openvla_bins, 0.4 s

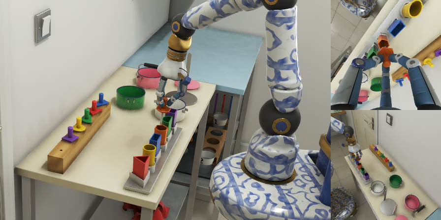R -1 -29 1627, -22 87 44, -97 -22 -4, 10, tips 0 -13 147, 13 8 146, -10 5 146. Base. Camera 885, 10 -89 -44

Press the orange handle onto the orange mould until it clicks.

127 136 134 126 133 121 0 128 128 128 128 128 128 128 128 128 128 128 128
